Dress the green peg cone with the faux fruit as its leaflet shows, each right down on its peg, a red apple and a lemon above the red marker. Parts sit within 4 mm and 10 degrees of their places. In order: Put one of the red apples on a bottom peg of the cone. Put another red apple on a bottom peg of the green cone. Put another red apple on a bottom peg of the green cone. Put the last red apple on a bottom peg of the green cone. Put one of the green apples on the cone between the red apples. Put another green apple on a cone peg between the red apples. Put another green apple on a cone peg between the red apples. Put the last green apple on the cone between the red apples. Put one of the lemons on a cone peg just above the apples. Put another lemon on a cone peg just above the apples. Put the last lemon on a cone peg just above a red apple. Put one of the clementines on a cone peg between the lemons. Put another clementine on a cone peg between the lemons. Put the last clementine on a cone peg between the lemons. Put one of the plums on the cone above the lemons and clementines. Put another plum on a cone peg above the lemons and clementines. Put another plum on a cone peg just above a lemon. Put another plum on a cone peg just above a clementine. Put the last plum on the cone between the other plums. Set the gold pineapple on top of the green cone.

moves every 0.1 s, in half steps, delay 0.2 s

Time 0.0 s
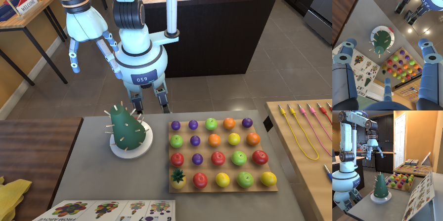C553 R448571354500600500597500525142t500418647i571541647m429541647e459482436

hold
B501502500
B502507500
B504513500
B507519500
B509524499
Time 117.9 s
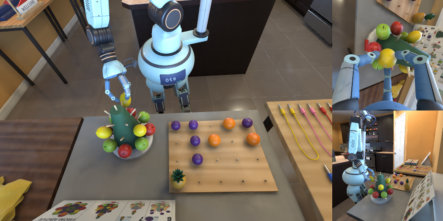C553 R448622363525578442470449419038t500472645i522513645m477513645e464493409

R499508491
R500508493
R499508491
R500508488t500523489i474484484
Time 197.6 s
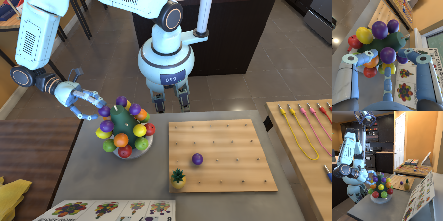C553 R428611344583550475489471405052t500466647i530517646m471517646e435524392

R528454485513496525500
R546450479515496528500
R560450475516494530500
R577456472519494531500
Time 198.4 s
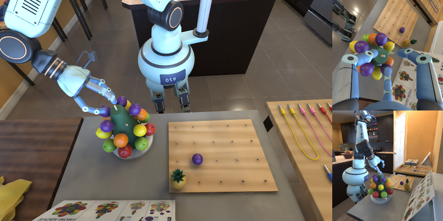C553 R452595335557582495505491400052t500466647i530517646m471517646e467500393

R595518460508494525500
R595528460508494525500
R593534460506496525500
R589538462502498522500
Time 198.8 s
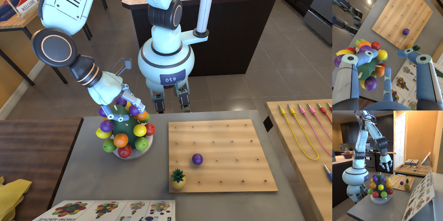C553 R473599327540592505510501401052t500466647i530517646m471517646e481498391

R589544462499496522500
R587548466498496520500
R585552467497496518500
R584556469497496518500
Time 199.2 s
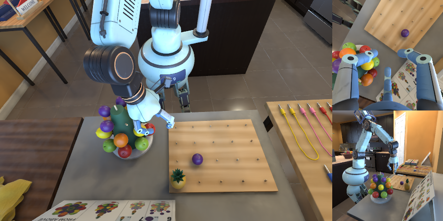C553 R490608319525597507512504401052t500466647i530517646m471517646e489500387

R583560470495496519500
R577564472493496519500
R571568475492494517500
R562570479492494514500
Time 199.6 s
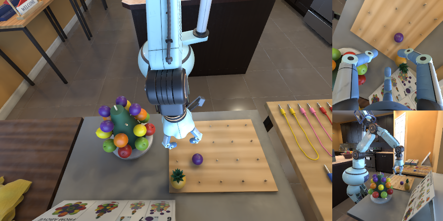C553 R510623312509600505515503401052t500466647i530517646m471517646e501507378

R548566482494496509500
R529556489496496505500
R512542497
R504522500498500501500
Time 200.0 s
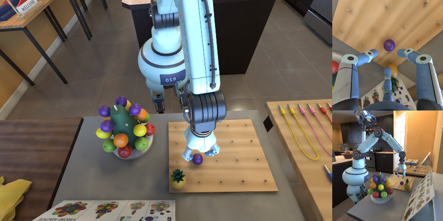C553 R520637308500600501518501402052t500466647i530517646m471517646e509516371

hold
hold
R498500501
hold
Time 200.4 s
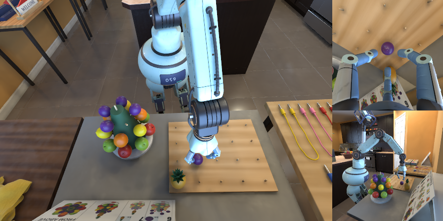C553 R521640307500600500518500402052t500466647i530517646m471517646e510518370

hold
R500512500
R501532502
R501546502
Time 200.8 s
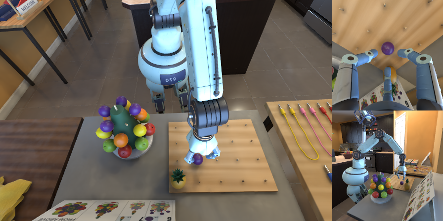C553 R521641308500600500518500402052t500466647i530517646m471517646e510518369

R502552499
R500546500
R500534500
R500518500
